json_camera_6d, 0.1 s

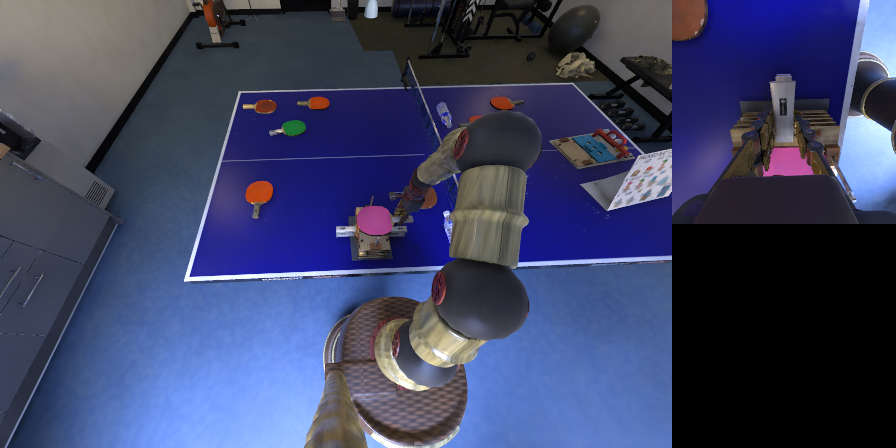R 285 -24 1002, -7 49 87, 6 87 -49, 29. Base. Head -3 60. Camera 1038, 0 -49 -87
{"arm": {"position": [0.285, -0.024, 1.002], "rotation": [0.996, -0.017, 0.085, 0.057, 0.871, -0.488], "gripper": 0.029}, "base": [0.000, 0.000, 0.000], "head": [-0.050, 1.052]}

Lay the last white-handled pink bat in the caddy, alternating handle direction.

{"arm": {"position": [0.284, -0.013, 1.020], "rotation": [0.996, -0.016, 0.088, 0.057, 0.873, -0.484], "gripper": 0.001}, "base": [0.000, 0.000, 0.000], "head": [-0.050, 1.052]}
